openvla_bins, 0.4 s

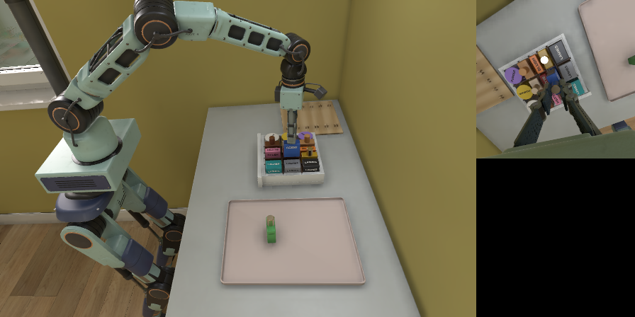R 171 -75 1002, 9 75 65, -24 65 -72, 19. Base. Camera 1589, -10 -75 -65

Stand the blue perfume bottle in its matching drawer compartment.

131 153 150 128 128 128 27 128 128 128
